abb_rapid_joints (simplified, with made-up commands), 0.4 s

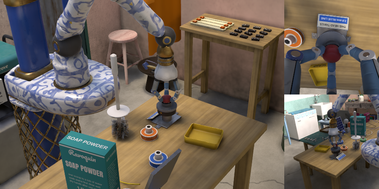R joints 13 29 37 120 -26 40 -20, 432 122 936, 0 1 -100, 48 88 0, 30, tips 0 -23 146, 20 12 146, -21 12 145. Torso joints 574. Base. Camera 1116 -973 1715, -51 70 -51, 82 57 -5
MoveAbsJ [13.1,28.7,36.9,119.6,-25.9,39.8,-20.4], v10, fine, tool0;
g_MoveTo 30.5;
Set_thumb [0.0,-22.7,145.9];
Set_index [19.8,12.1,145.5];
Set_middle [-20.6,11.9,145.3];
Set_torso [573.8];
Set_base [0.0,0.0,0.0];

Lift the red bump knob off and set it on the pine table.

MoveAbsJ [23.8,33.3,50.5,119.6,-36.5,43.6,-65.4], v150, fine, tool0;
g_MoveTo 15.2;
Set_thumb [0.0,9.1,127.0];
Set_index [-16.4,-9.8,116.4];
Set_middle [15.5,-9.1,117.1];
Set_base [0.0,0.1,0.0];
